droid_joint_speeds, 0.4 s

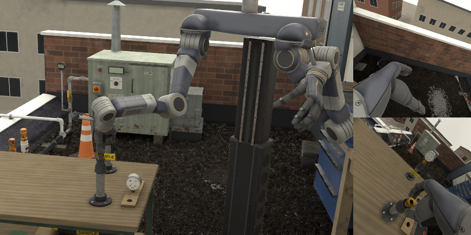R joints -10 47 30 49 -55 -112 120, 502 -325 204, 0 -3 -100, -75 -66 2, 33, tips 14 23 124, 24 70 125, 6 72 125, -10 40 58, -22 41 53. L joints 87 47 -45 127 58 -96 78, 423 345 488, 50 -56 -66, -60 -78 20, 96, tips 15 12 123, 21 -106 124, 4 -106 125, -13 -107 122, -28 -104 102. Torso joints 830. Base. Camera 1568 770 803, -78 -55 -28, -59 81 5

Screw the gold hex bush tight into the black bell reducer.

[-0.16, -0.85, -0.37, 1.19, 0.36, 0.75, -1.76, 0.63, 0.000, 0.000, 0.000, 0.000, 0.002, 0.000, 0.000, 0.000, 0.000, 0.000, 0.000, 0.007, 0.002, -0.003, 0.011, -0.01, 0.00, -0.01, -0.01, -0.01, 0.00, 0.00, 0.00, 0.000, 0.000, 0.000, 0.000, 0.000, 0.000, 0.000, 0.000, 0.000, 0.000, 0.000, 0.000, 0.000, 0.000, 0.000, 0.000, 0.000, 0.000, 0.000]
